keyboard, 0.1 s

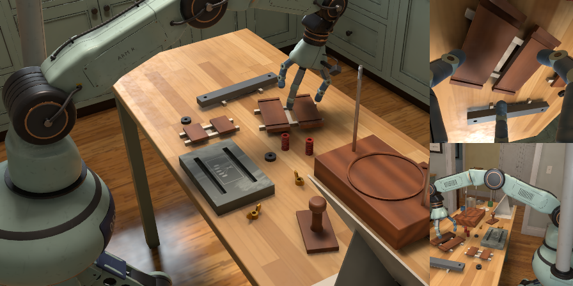R 156 709 1207, -27 96 -3, -96 -27 -10, 100, tips 0 -58 147, 50 29 147, -50 29 147. Base. Camera 779, -5 57 82, 100 8 0

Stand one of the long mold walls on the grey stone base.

> d2 f8
